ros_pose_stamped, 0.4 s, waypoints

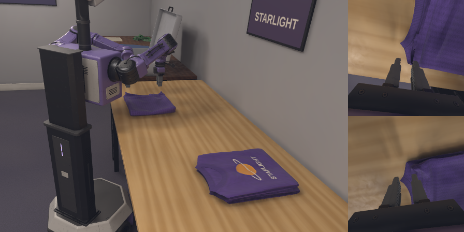R 592 -143 882, 0 0 -100, -74 -67 0, 27. L 446 19 882, 0 1 -100, -74 -67 -1, 26. Base. Camera -1027 -994 1494, 83 37 -42, 43 -90 6
right_pose: {position: {x: 0.5917, y: -0.1434, z: 0.8824}, orientation: {x: -0.915, y: 0.405, z: 0.001, w: 0.000}}
right_gripper: {position: 0.0265}
left_pose: {position: {x: 0.4459, y: 0.0189, z: 0.8821}, orientation: {x: -0.915, y: 0.405, z: 0.000, w: 0.003}}
left_gripper: {position: 0.0256}
base: {forward: 0.0000, left: 0.0000, turn_left: 0.000}

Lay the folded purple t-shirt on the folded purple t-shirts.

right_pose: {position: {x: 0.5857, y: -0.1509, z: 0.8650}, orientation: {x: -0.914, y: 0.405, z: 0.000, w: -0.002}}
right_gripper: {position: 0.0645}
left_pose: {position: {x: 0.4361, y: 0.0144, z: 0.8646}, orientation: {x: -0.915, y: 0.404, z: 0.003, w: 0.000}}
left_gripper: {position: 0.0641}
base: {forward: 0.0002, left: 0.0000, turn_left: 0.001}
